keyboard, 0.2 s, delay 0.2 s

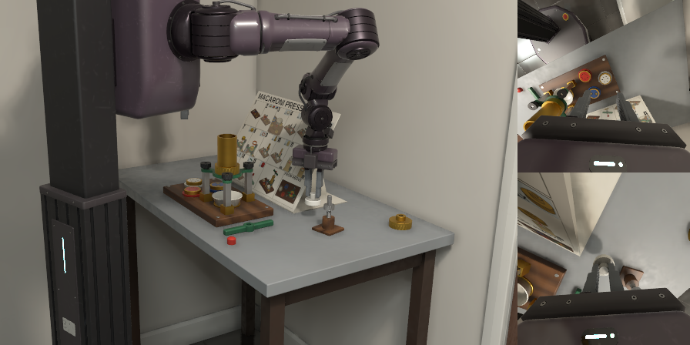R 155 555 1673, 0 100 1, 92 0 -39, 17. L -207 387 1870, 0 100 -1, -7 1 100, 47. Base. Camera 630, 0 29 96, 100 -2 0

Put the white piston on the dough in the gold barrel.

R> a19 r38 w3 q6 x17
